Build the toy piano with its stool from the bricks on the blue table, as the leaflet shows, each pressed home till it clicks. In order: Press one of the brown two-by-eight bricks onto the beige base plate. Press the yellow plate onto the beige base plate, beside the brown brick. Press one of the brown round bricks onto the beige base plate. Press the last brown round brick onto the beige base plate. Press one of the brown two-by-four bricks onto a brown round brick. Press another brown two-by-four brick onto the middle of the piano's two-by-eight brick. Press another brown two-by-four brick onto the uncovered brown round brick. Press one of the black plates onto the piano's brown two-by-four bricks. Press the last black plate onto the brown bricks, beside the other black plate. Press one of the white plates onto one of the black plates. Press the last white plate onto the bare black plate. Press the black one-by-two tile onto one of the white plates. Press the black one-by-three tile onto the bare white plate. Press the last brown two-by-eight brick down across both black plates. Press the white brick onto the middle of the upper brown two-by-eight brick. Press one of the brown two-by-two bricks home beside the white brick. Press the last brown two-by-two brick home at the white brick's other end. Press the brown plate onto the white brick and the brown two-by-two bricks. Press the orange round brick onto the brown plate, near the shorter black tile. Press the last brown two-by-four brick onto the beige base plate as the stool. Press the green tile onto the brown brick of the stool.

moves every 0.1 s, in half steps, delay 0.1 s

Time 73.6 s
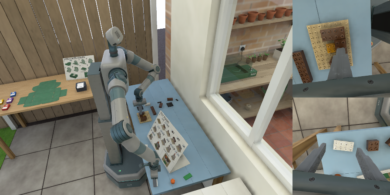C537 R496829436500600500499500600082e457687426 L465826615500600500403500475000e504741688

L498504500
L498514500
L496522503
L496528503e496504499
L496528503
hold
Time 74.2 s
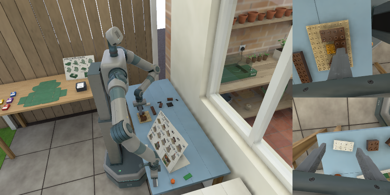C537 R496829436500600500499500600082e457687427 L465828614500600500403500475000e504741687

L496524503
hold
hold
L504494507498496500500
L513468516498492500540
L543456542500476500540
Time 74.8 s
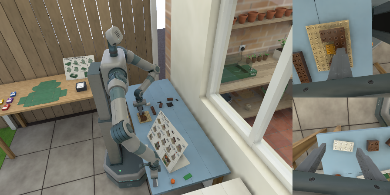C537 R496829436500600500499500600082e457687427 L465828615500600500403500474000e504741687

L574454565500462500540e503434589
L601474590500444500540e486422617
L615488599500434500540e473422623
L623498606500424500512e458430618
L625504608500420500500e453438605
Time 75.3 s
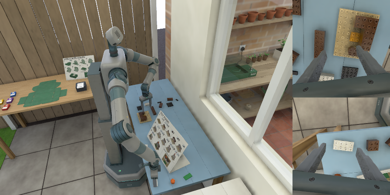C537 R496829436500600500499500600082e457687426 L486821632500600500421500438082e501726711

L625508608500420498500e452448589
L625512606500422498500e459456569
L615518599500432498500
L603524588500442498500
L576528566500460498500
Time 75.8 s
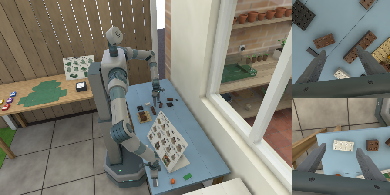C537 R496829436500600500499500600082e457687426 L512825654500600500464499407082e492717726

L547528544502474500500
L523520522
hold
L500502502500500498500
hold
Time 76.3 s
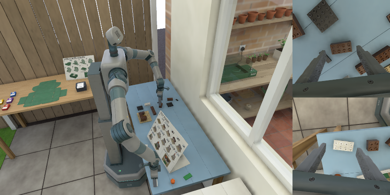C537 R496829436500600500499500600082e457687426 L518829659499600500475500403082e491718727

hold
hold
L498520500500498500500
L498540500500496500500
L498550500
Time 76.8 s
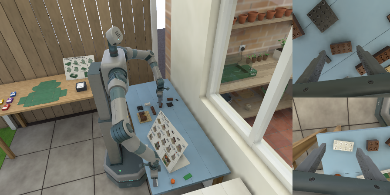C537 R496829436500600500499500600082e457687426 L518831659500600500476500403082e491719726

L500544502
L498532502
L498520502500500498460e504506491
L498508500500500500460e505500495
L498502500500500500460e505498497
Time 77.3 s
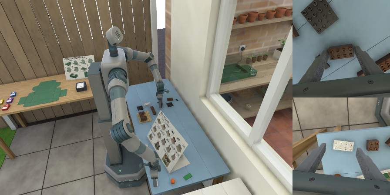C537 R496829436500600500499500600082e457687426 L518838659500600500477500403062e491723724

L498500500500500500490
L496496501500500500490
L492480500500504500490
L480462492500512500500
L449444471500530500500
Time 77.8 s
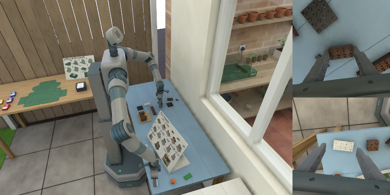C537 R496829436500600500499500600082e457687426 L518837659500600500476500403063e491722724

L412440448500550500500
L380442430500570500500e518496486
L364448419500582500500e529506470
L359456416500590500500e539518451
L359462416500590502500e544532434
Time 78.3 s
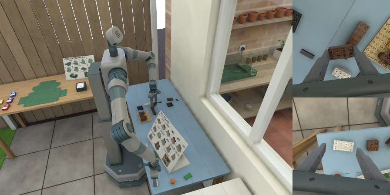C537 R496829436500600500499500600082e457687427 L494824644501600500432501426063e494721721

L364470419500584502500e544544422
L371478426500574502500e539554411
L390492438500558502500e530556415
L413508450500542502500
L447520470498526500500
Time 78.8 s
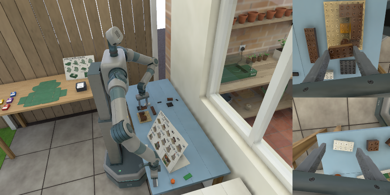C537 R496829436500600500499500600082e457687427 L469820629500600500405500470063e502732704

L471526485e484532483
L491520498e484518501
L496512503e489508504
L498504502500500500500e496502501
hold
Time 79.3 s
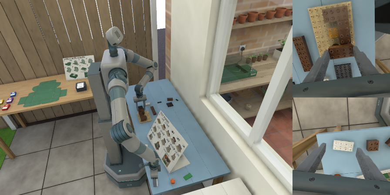C537 R496829436500600500499500600082e457687426 L466824627500600500403500475063e499736702

hold
hold
L499500504498500498500
L499504506
L499512506
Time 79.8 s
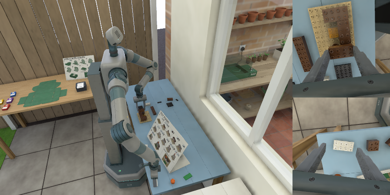C537 R496829436500600500499500600082e457687427 L466824627500600500403500475063e499737702

L499520504
L498522500
L498520498
L497516496
L500514500
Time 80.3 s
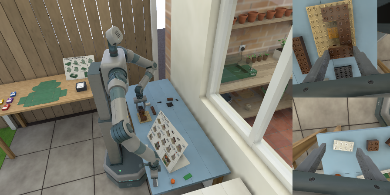C537 R496829436500600500499500600082e457687427 L466828627500600499403500475063e498738703

L500512500
L498510502e485510509
L498504502e478512514
L498500502e477514517
hold
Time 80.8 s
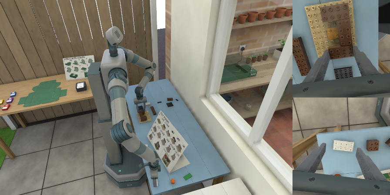C537 R496829436500600500499500600082e457687427 L466830627500600499403500475063e496739704

hold
hold
hold
L498500500500500500511
hold
hold
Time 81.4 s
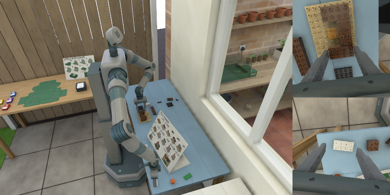C537 R496829436500600500499500600082e457687426 L466830627500600499403500475074e494740705

hold
L496490503
L496476503
L498472502
L500478502
hold
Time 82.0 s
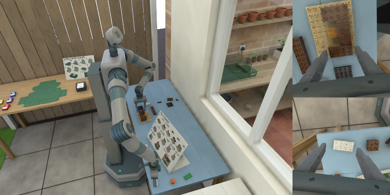C537 R496829436500600500499500600082e457687427 L466827627500600499403500475074e494739705

hold
hold
L498500500498500500460
L498500500498500500460
L498500502500500500460
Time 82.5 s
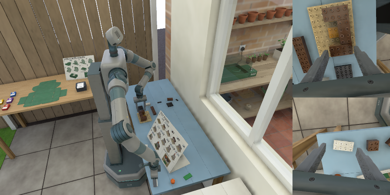C537 R496829436500600500499500600082e457687427 L466826627500600499403500475052e494739705

L498498502500500500467
hold
hold
L498502500
L498508500
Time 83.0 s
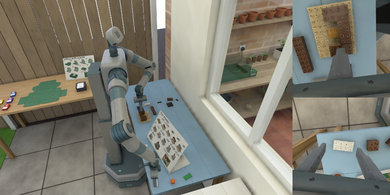C537 R496829436500600500499500600082e457687427 L466826627500600499403500475000e494739706

L498518500
L496524503
L496528503
L496528503
L496524503
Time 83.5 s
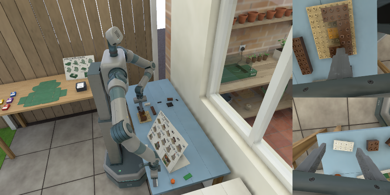C537 R496829436500600500499500600082e457687427 L466828627500600499403500475000e494740705

hold
hold
L497492507
L494466520500500500540e503480518
L489454557500498500540e489458555
L480460596500498500540e462442595
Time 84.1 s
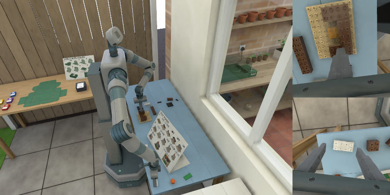C537 R496829436500600500499500600082e457687427 L466826629500600499403500475025e494738708

L476492625500498500540e415444629
L473516630500500500532e399448626
L479534602e404468594
L488538565502500500500e427488555
L496528529e456504523
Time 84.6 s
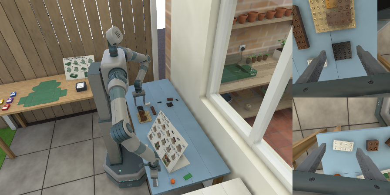C537 R496829436500600500499500600082e457687426 L462825650500600499403500474082e479729729

L498514511
hold
hold
hold
L496520499
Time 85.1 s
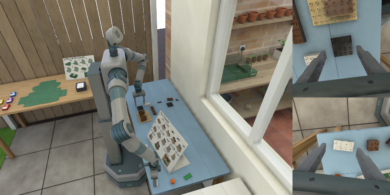C537 R496829436500600500499500600082e457687427 L461829654500600500403500474082e473729732

L493538497500498500500
L493550495
L496544499
L498534500
L498526502
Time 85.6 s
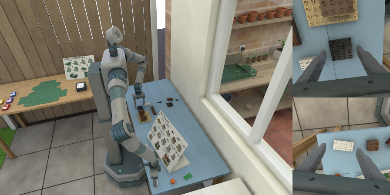C537 R496829436500600500499500600082e457687427 L461836653500600500404500473082e472733729

L498518500
L498512500498500500460
L498506500498500500460
L498502502500500500460
L498500502500500498490
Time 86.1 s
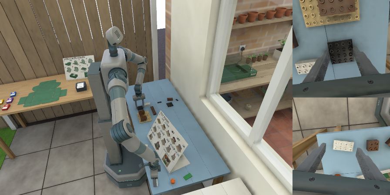C537 R496829436500600500499500600082e457687427 L461840653500600500404500473063e472734729

L498496500500500498490
L500478498500500500490
L502454487e518488498
L511430453e542500475
L519420411500502500500e568522440
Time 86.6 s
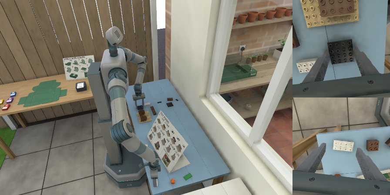C537 R496829436500600500499500600082e457687427 L461837653500600500404500473063e472734729

L527426370e588548397
L534440351e594560365
L532458345e589560350
L532472353500502500500e574552351
L526492375e554542371
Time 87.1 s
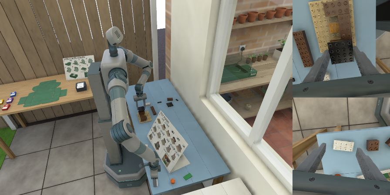C537 R496829436500600500499500600082e457687427 L467822624500600500403500474063e492744702

L519508400e533532400
L510524439
L504528471
L501522494
hold
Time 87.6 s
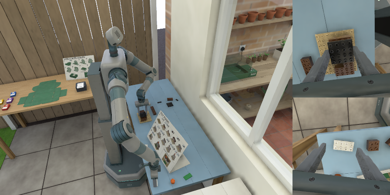C537 R496829436500600500499500600082e457687427 L471825608500600500403500475063e495749688

hold
hold
hold
L498502500
hold
L498506500
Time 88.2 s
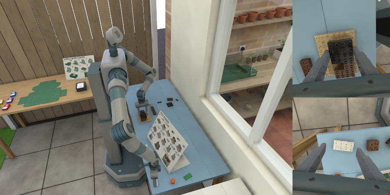C537 R496829436500600500499500600082e457687427 L471826608500600500403500475063e495749689

L498506502
L498508502
L498508502
L498508500
L498508500
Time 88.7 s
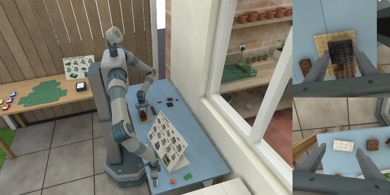C537 R496829436500600500499500600082e457687427 L471827608500600500403500475063e494750689

L498504500
L498502500
hold
hold
L498500500500500500511
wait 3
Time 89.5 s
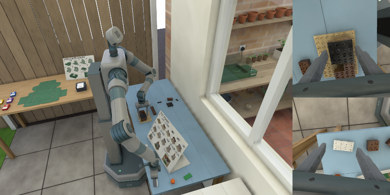C537 R496829436500600500499500600082e457687427 L471828608500600500403500475074e494750689

hold
L496488503
L498478502
L498478502
hold
L498494502
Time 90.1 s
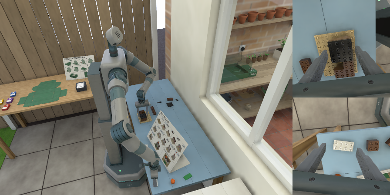C537 R496829436500600500499500600082e457687427 L471825608500600500403500475074e495749689

hold
L498498500500500500460
L498500500500500500460
L498500500500500500460
L498500502500500498460
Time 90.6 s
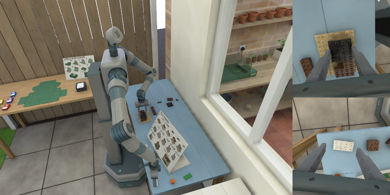C537 R496829436500600500499500600082e457687427 L471825608500600500403500475040e495749689

hold
hold
hold
L498506500
L498516500
